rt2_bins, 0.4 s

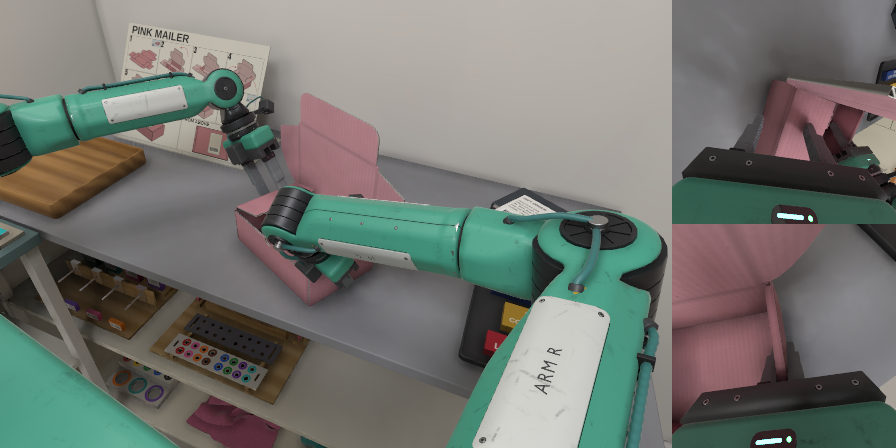R 599 35 871, 48 -17 -86, -32 -95 1, 9. L 681 250 935, 3 -49 -87, -16 -86 48, 59. Base. Camera 99 -220 1423, 69 38 -61, 51 -86 4

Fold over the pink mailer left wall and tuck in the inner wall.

0 128 128 128 128 128 128 254 123 116 127 134 113 126 117 128 128 128
